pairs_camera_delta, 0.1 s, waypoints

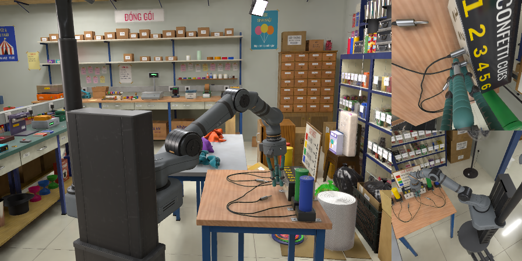R 367 234 1517, 13 97 19, 95 -17 27, 20. Base. Camera 591, -2 -98 -20

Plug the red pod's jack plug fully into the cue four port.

position x=+28 y=+2 z=-8 rotation rx=-0.3 ry=+0.7 rz=-2.4 grip=-11 | base forward=+0 left=+0 turn_left=+0.0
